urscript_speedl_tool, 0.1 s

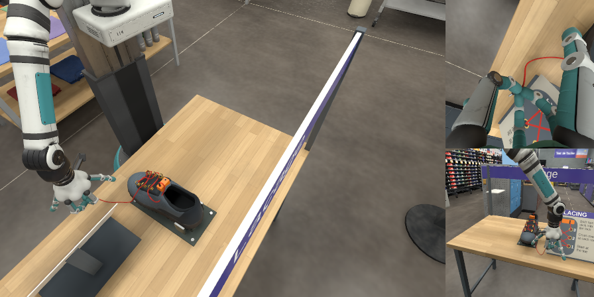R -452 769 364, 1 100 -1, 56 -2 -83, 1, tips 0 -8 134, 100 -32 139, 6 6 134, -7 7 134, -99 -33 140. Base. Camera 849, 0 80 61, 100 0 0

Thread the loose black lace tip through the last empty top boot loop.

speedl(in_tool([0.011, -0.008, -0.014, 0.00, -0.01, 0.04]), a=5)
rq_move(255)
set_thumb([0.000, 0.000, 0.000])
set_index([0.000, 0.000, 0.000])
set_middle([0.000, 0.000, 0.000])
set_ring([0.000, 0.000, 0.000])
set_little([0.000, 0.000, 0.000])
set_base([0.000, 0.000, 0.00])
